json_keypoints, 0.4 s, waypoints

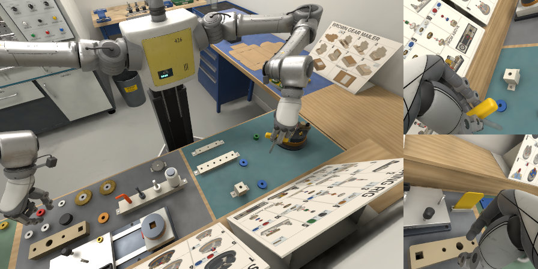R 474 -614 169, 0 1 -100, 71 -70 0, 10, tips 16 33 135, 17 71 136, 7 47 81, -11 43 71. L 634 169 217, 0 5 -100, -70 71 4, 9, tips 16 -33 134, 27 -58 136, 7 -59 136, -11 -46 60. Camera 897 -240 732, -60 27 -75, 47 88 -6
{"right": {"points": [473.6, -614.9, 289.4, 463.3, -603.4, 169.4, 484.8, -624.7, 169.4], "thumb": [15.6, 32.6, 134.5], "index": [16.8, 71.2, 135.7], "middle": [6.7, 46.9, 80.6], "ring": [-10.9, 43.4, 71.1]}, "left": {"points": [634.3, 163.5, 336.9, 623.8, 179.7, 217.6, 644.1, 159.0, 216.6], "thumb": [15.7, -33.1, 134.1], "index": [26.5, -58.1, 136.2], "middle": [7.5, -58.6, 135.6], "ring": [-10.7, -46.2, 60.3]}}

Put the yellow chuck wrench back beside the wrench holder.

{"right": {"points": [473.5, -615.1, 289.3, 462.8, -603.1, 169.3, 485.2, -625.3, 169.3], "thumb": [15.7, 32.6, 134.6], "index": [16.6, 71.6, 135.7], "middle": [6.6, 46.8, 80.5], "ring": [-10.9, 43.4, 71.2]}, "left": {"points": [663.1, 56.5, 310.9, 651.6, 67.3, 191.5, 670.5, 60.7, 190.8], "thumb": [24.7, -85.1, 104.1], "index": [17.1, -26.5, 118.2], "middle": [4.3, -35.1, 121.0], "ring": [-10.7, -45.8, 60.4]}}
